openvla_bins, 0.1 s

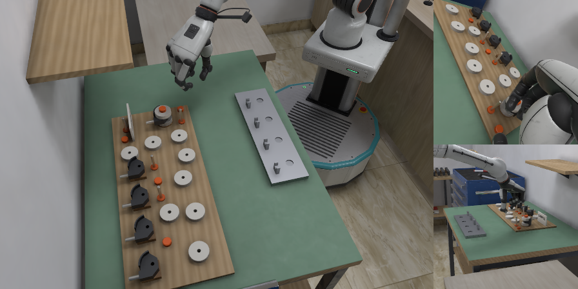R -67 -185 1083, -2 68 74, -62 57 -54, 26, tips 22 30 159, 24 92 157, 9 62 105, -14 57 94, -30 55 85. Base. Camera 827, -1 -64 -77

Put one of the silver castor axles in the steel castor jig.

118 138 123 128 128 130 26 128 130 128 128 126 128 128 128 128 128 128 128 128 128 128 128 128 128
